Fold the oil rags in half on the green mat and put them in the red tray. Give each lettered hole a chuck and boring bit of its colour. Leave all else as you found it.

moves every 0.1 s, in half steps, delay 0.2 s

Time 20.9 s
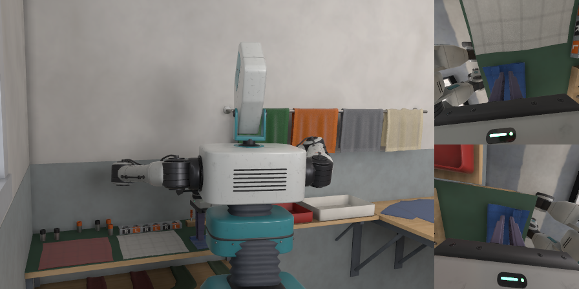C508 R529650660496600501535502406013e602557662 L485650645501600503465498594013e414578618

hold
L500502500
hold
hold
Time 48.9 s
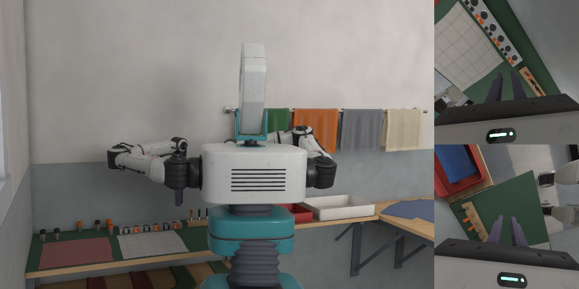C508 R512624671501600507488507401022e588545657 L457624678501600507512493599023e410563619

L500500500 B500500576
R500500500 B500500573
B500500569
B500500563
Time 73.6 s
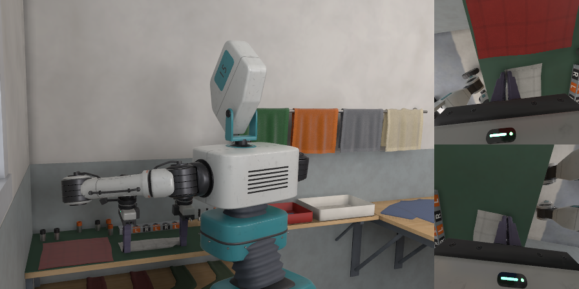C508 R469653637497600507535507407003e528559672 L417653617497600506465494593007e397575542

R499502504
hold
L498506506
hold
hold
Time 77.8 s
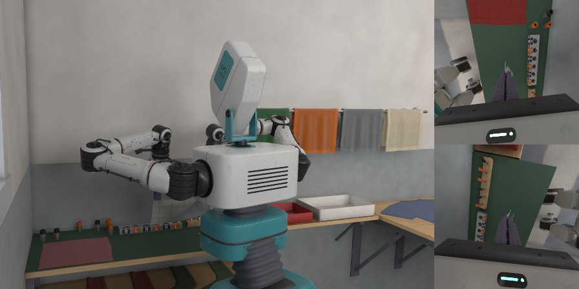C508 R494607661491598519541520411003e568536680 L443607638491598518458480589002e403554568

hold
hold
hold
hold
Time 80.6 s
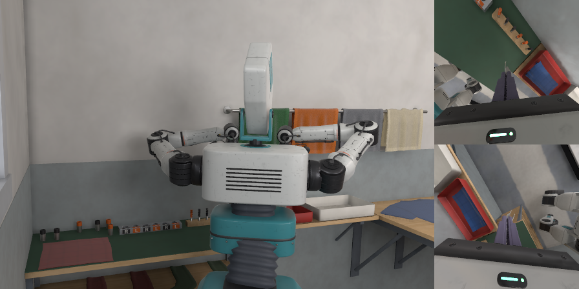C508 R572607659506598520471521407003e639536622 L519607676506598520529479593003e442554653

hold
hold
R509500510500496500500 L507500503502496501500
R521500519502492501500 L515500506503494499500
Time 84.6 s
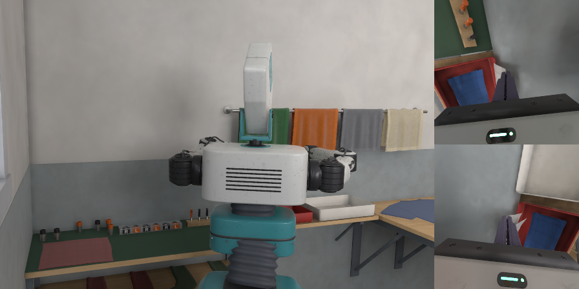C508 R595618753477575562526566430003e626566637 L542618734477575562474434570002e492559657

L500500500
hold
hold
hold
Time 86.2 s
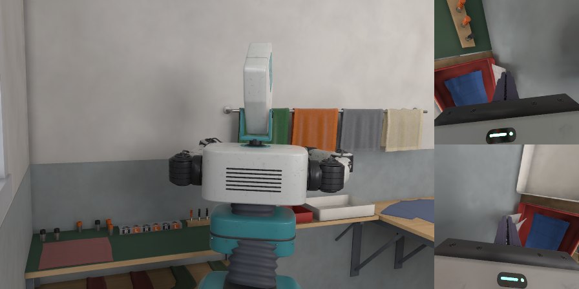C508 R594620754477575562526566430003e623567639 L542620735477575562474434571002e492560657

R502520494494500498500 L500520494494498498500
R505518487493500497500 L506520485493500497500
R509518478491500496500 L509516478491500496500
R511516470489500496500 L509516471489500496500
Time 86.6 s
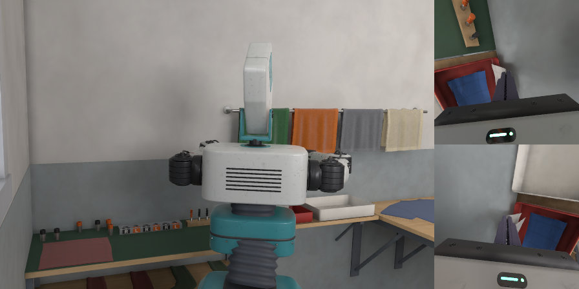C508 R594625753478577559527563428003e622569639 L542625734478577559473437573002e492562657

R511516470489500496500 L510518469489500496500
R511520470487500495500 L510520469486500497500
R511524470487500495500 L510522469486498497500
R511524470487500495500 L511524472487498495500
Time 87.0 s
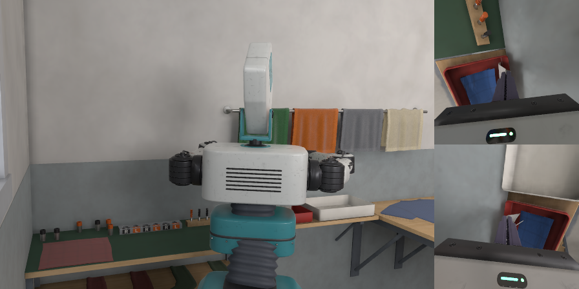C508 R597629747480583553529556423003e625568638 L544629728480583553471444578002e492563658

R511524470485500494500 L511524472485500494500
R510524474485500494500 L508524473487500495500
R507526475487500495500 L508526473487500495500
R507528475489500496500 L507526475489500496500
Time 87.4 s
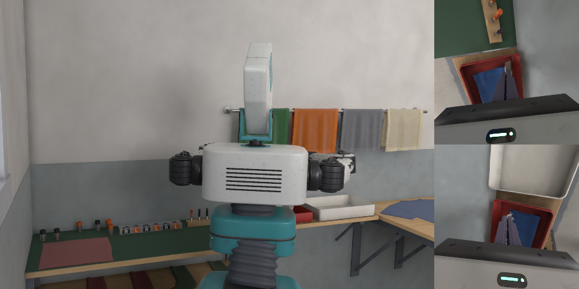C508 R599634741484588544531547417003e626568638 L547634721484589543469454583002e492565658

R509526476489500496500 L507526477489500496500
R509526478489500496500 L509526478488500498500
R508524479491500496500 L508526479488500498500
R507524481493500497500 L508524479491500496500
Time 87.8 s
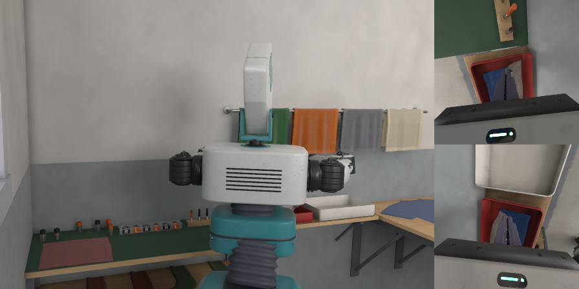C508 R601640735487592536532538413003e625569638 L549640716487592536468462587002e491568658

R507522481493500497500 L507520481493500497500
R506520483493500497500 L505520482494500498500
R506520485493500497500 L504520484494500498500
R505518487494500498500 L505518487494500498500
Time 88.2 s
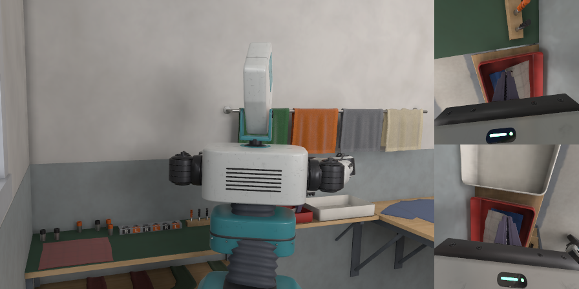C508 R602644732489594531533533412003e625571638 L550644712488595530467468589002e492571657

R504516489496500499500 L504516489494500498500
R504512491496500499500 L504512491496500499500
hold
R500500500
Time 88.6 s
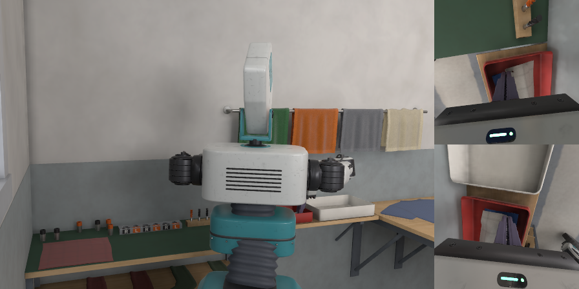C508 R604649728490596527533528410003e625572638 L552649709490596526467472590002e492573657

hold
hold
R500494500500500500517 L500494500498500499517
R501488498498500499523 L501490498498500499523
R503484493496500499500 L500486494496500499500
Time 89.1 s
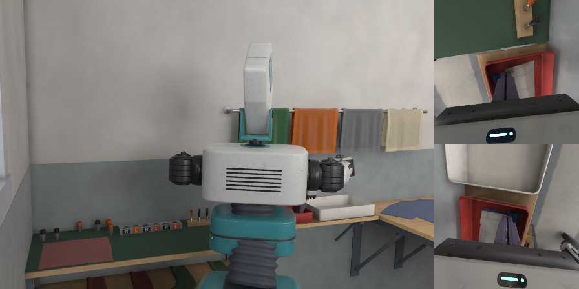C508 R604649728491596526534528410003e625572638 L552649709490596526467472590002e492574657

R504482489494500498500 L502482488494500498500
R504480489 L504478489
R503478493497500501500 L503476493497500501500
R503474493497500501500e504478501 L502474494498500499500
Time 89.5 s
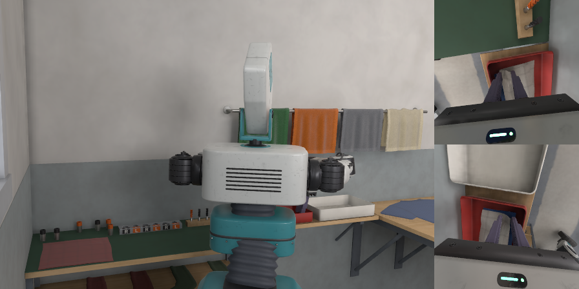C508 R604646727492597524534525409026e625570638 L552646707491597523466475591025e491572658

R500472494498500499500 L503474493498500499503
R500472494498500499500 L503472493498500499500
R504474491498500499504 L504472491498500499504
R502474488498500499500 L502474490
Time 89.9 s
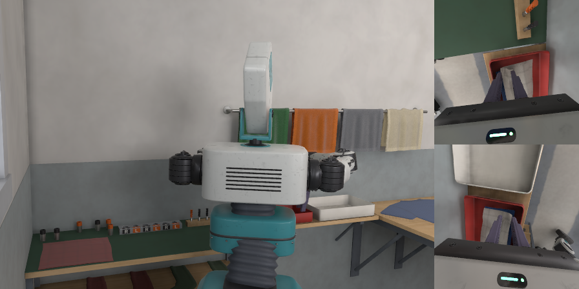C508 R605639725492597522534524409026e627566637 L553640705492597522466477591025e491569658

R501474487498500499505 L501476487498500499500
R498476484 L499476485
R496478483 L496476483498500499503
R496480483 L494478483
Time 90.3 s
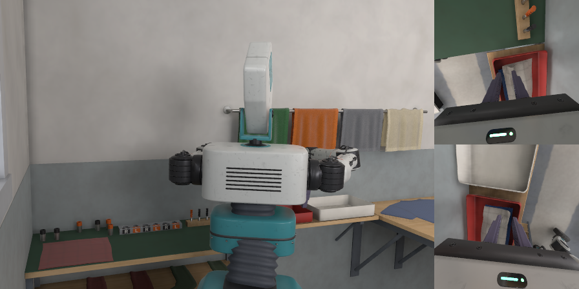C508 R605634722492598521534522409031e629563636 L553634703492598521466478591029e490566658

R494482483498500499500 L494482483
R496482483498500499503 L496484483
R496484483 L495484485
R495488485 L495486485
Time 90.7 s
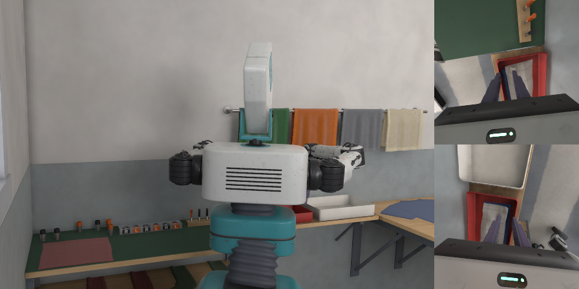C508 R604629719493598520534522408034e632560634 L552629699493598520466478592032e487564659

R494490487 L495490485497500501500
R497494492
hold
L500500500
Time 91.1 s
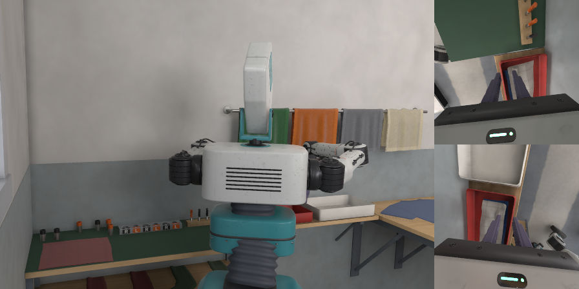C508 R603626716493598520534522408034e635558632 L551626696492598519466479592032e485562659

hold
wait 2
R491500484498506499500 L484500498500506500508
R481500467497512501500 L466500493498512499516
R476498456497516501500 L454500491496516499500
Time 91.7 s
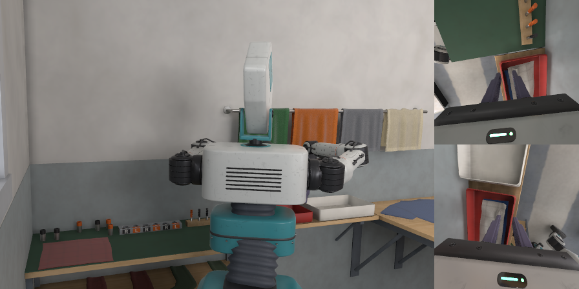C508 R603626715493598520534521408034e635558632 L551626696492598519466479592032e485562659

R474498451496518500500 L452500490496518500526
R471500446496520500500 L446502490496520500500
R469500441496522500503 L440500488496522500511
R466500438494524500500 L437500486496522500500
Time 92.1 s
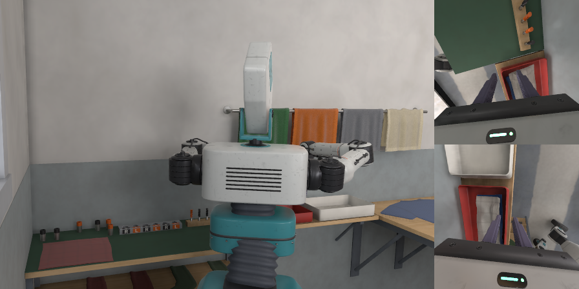C508 R598626707495598519523520405034e639556629 L542626694495598518477481595058e474562660

R463500434494524500500 L432500487496524500511
R462500432494526500500e506482490 L430502486495526502500
R461500429495526502500 L428500485495526502512
R461500429493526502500 L428500485494526500500
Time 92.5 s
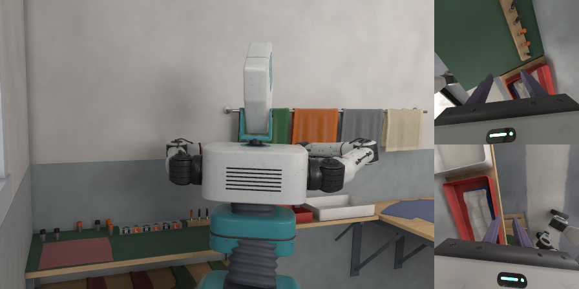C508 R592626695498599517508517402034e642554626 L530626692498599517492483598079e457563659

R461498429493526502500 L428500485494526500511
R460498431494526500500 L428502485495526502500
R464500433494526500500 L430500486495524502510
R465500435495524502503 L434500488496522500500
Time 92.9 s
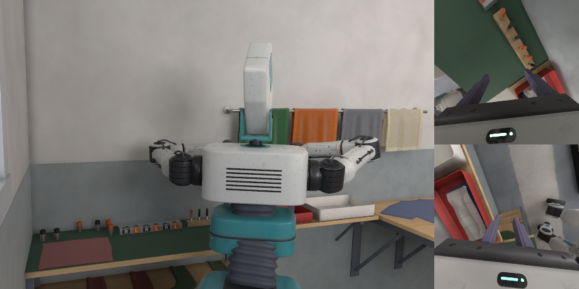C508 R583626677500599513486513402037e643551624 L512627688501599513514487598103e441564654

R465500440496522500500e489488506 L439500487496522500508
R470500445496522500500e486486508 L445500487496520500500
R473500449496520500500e486488508 L448500491496518500506
R475500454496516500500 L454500491497516503500
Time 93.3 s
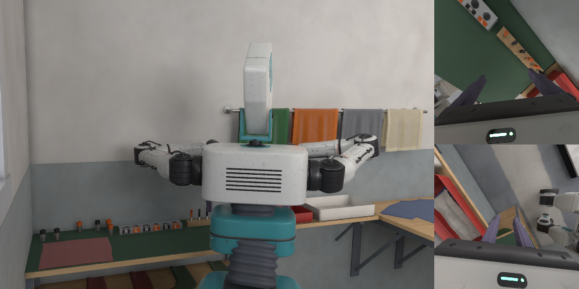C508 R575626662502600509468510406037e641549625 L498627685503599510532490594121e428564647

R479500464496514500500 L462500492497514501500
R489500479 L480500497497508501500
L494500500
hold
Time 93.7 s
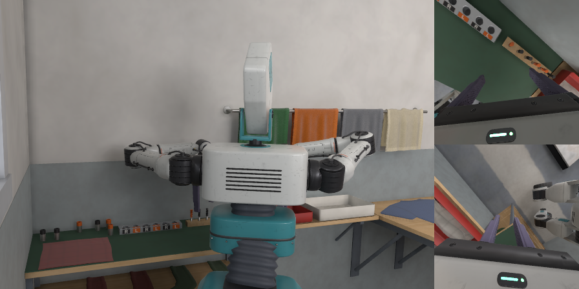C508 R570626653504600506456507411040e638547627 L487626682504600507544492589127e420565641

hold
B500500501
B500500506
B500500515
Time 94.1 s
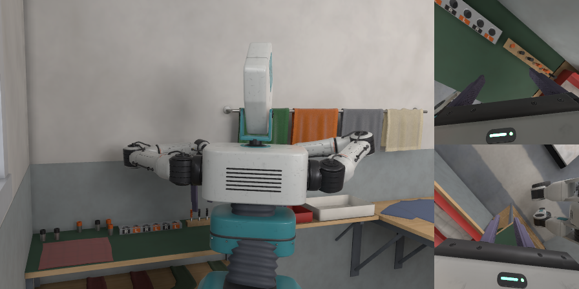C508 R569626652503600506455507411040e638547627 L487626682503600506545493589127e420565641

B500500526
R497500501 L498500499 B500500537
B500500547
L498500499 B500500555
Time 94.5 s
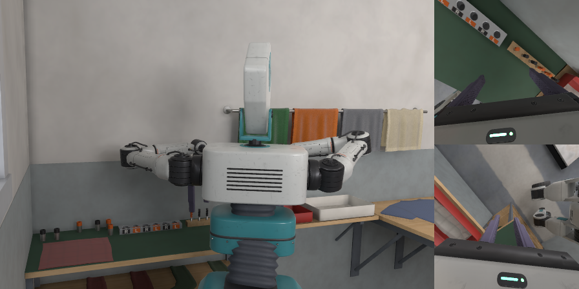C508 R565626653503600506459507409040e635547632 L482626680503600506541493591127e417565636

B500500562
R498500499 L498500499 B500500568
B500500573
B500500576
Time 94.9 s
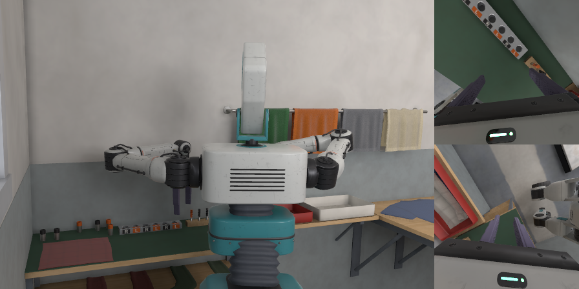C508 R550626658502600506475506403040e622547648 L463626671502600507525493596127e406565616

B500500577
B500500577
B500500575
B500500571
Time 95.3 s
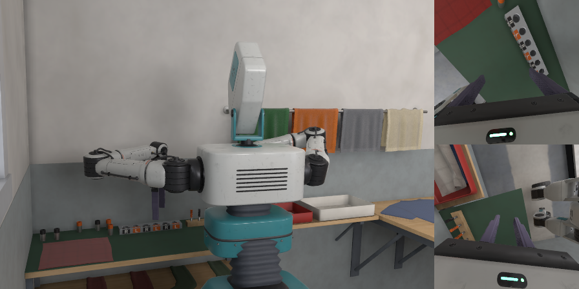C508 R530626660501600506495506400040e600547667 L442626655500600507505493600127e397565585

B500500566
B500500560
B500500553
B500500544
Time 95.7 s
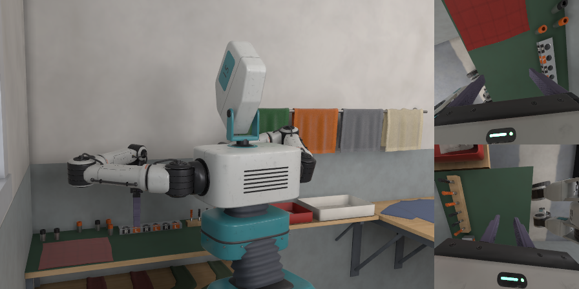C508 R506626657499600506520506402040e575547680 L422626630499600507480493598127e395565555

R502500501 L502500501500500500500 B500500534
B500500524
B500500513
R502500501 L501500503
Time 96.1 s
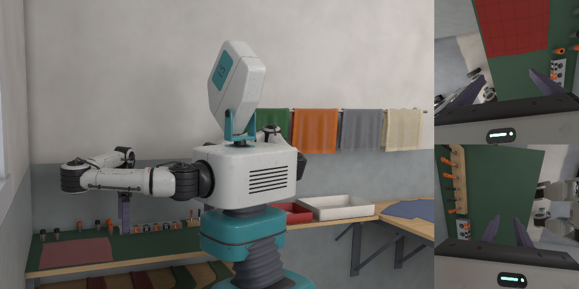C508 R493626652498600506533507406040e558547685 L414626614498600507467493594127e398565537

hold
L499500502
hold
hold
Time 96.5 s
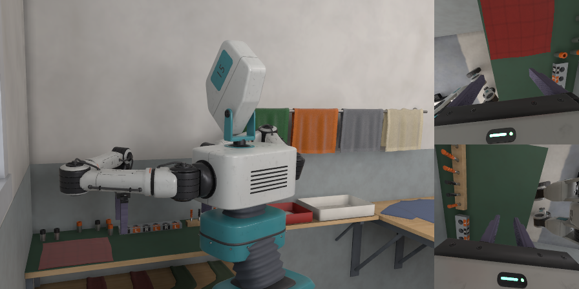C508 R491626652498600506535507407040e556547686 L413626612498600507465493593127e398565534

hold
L489504506
L476508512498500499500
L470514516496500499500
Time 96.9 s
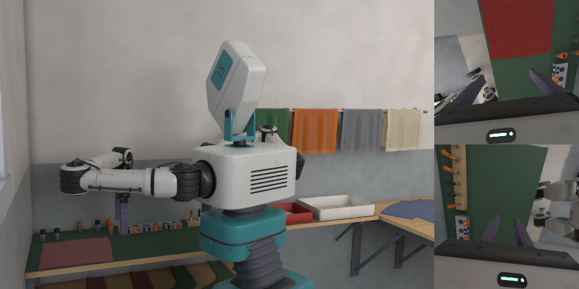C508 R491626652498600506535507407040e556547686 L412627612498600507465493593127e398565534

L468518518496500499500
L465522519496500499500
L465524519496500500500
L467526519496500500500
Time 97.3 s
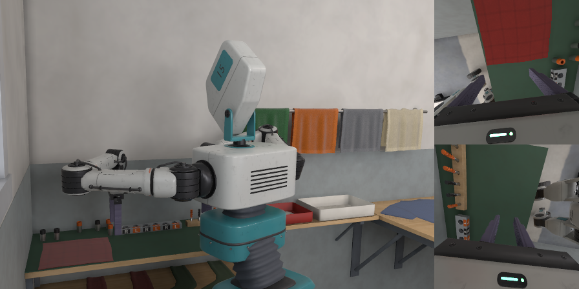C508 R491626652498600506535507407040e556547686 L407629615499600504465496593127e398566538

L469530520496500499500
L471532519
L476532517
L481534516499500502500
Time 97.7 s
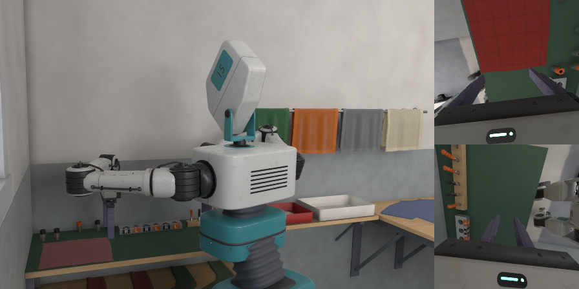C508 R491626652498600506535507407040e556547686 L398636620500600500465500594127e399568544

L482534514
L487530512
L490526509
L496516505
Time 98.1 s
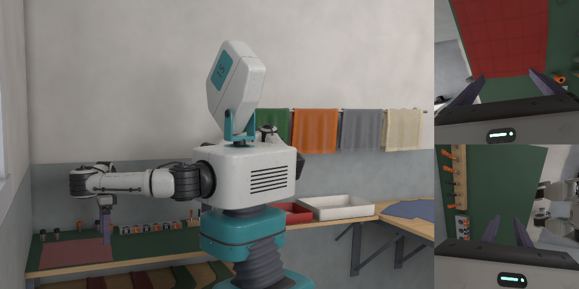C508 R491626652498600506535507407040e556547686 L394644623500600500465500594127e400571548

hold
hold
hold
L502504501
L506510502
